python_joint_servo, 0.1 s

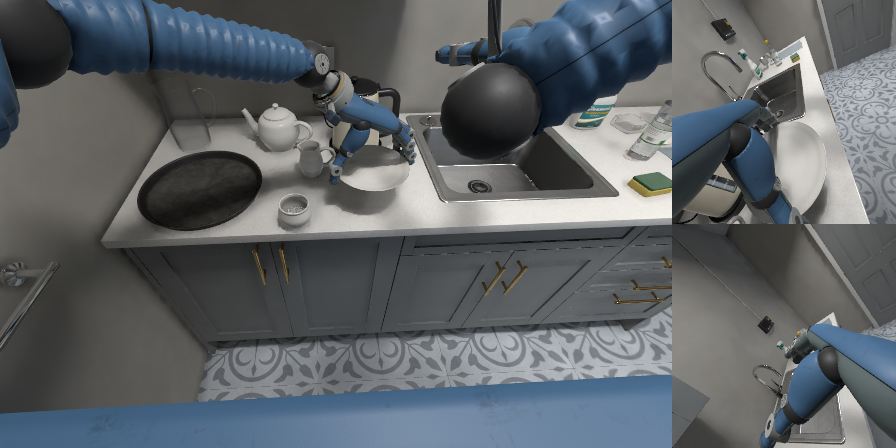R joints 141 27 45 141 56 109 42, 627 -310 423, 97 -3 -24, -3 -100 0, 154, tips 26 -17 196, 37 167 199, 7 168 200, -22 168 194. L joints 103 7 61 69 -50 -34 -27, 751 -137 105, 1 -2 -100, -34 94 -2, 154, tips 26 32 186, 37 -185 187, 7 -184 189, -22 -179 188. Torso joints 348. Camera 102 -8 601, 68 -3 -74, -5 -100 0
right.servo_j([2.457, 0.478, 0.782, 2.463, 0.969, 1.895, 0.735])
right.gripper.move(0.154)
right.move_thumb(0.026, -0.017, 0.196)
right.move_index(0.037, 0.167, 0.199)
right.move_middle(0.007, 0.168, 0.200)
right.move_ring(-0.022, 0.168, 0.194)
left.servo_j([1.792, 0.125, 1.064, 1.202, -0.872, -0.589, -0.470])
left.gripper.move(0.154)
left.move_thumb(0.026, 0.032, 0.186)
left.move_index(0.037, -0.185, 0.187)
left.move_middle(0.007, -0.184, 0.189)
left.move_ring(-0.022, -0.179, 0.188)
torso.move(0.348)

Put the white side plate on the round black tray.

right.servo_j([2.457, 0.478, 0.782, 2.464, 0.971, 1.896, 0.736])
left.servo_j([1.917, 0.194, 0.958, 1.334, -0.883, -0.505, -0.288])
left.move_thumb(0.026, 0.013, 0.192)
left.move_index(0.036, -0.165, 0.195)
left.move_middle(0.007, -0.177, 0.190)
left.move_ring(-0.022, -0.179, 0.187)
